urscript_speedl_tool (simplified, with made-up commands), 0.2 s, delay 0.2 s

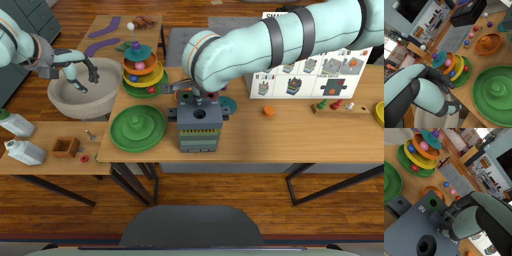R 18 355 329, 2 100 -4, -3 4 100, 7, tips 12 29 104, 19 49 105, 6 49 105. L -266 315 344, 0 100 0, -29 0 -96, 24, tips 13 -21 105, 20 -58 105, 5 -58 105. Base. Head 0 54. Camera 546, 0 83 55, 100 0 0

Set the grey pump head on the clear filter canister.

right: speedl(in_tool([0.002, 0.000, 0.026, 0.00, 0.00, 0.00]), a=5)
right: rq_move(255)
right: set_thumb([0.000, 0.000, 0.000])
right: set_index([0.000, 0.000, 0.000])
right: set_middle([0.000, 0.000, 0.000])
left: speedl(in_tool([0.000, 0.000, 0.000, 0.00, 0.00, 0.00]), a=5)
left: rq_move(177)
left: set_thumb([0.000, 0.000, 0.000])
left: set_index([0.000, 0.000, 0.000])
left: set_middle([0.000, 0.000, 0.000])
set_base([0.000, 0.000, 0.00])
set_head([0.00, 0.00])
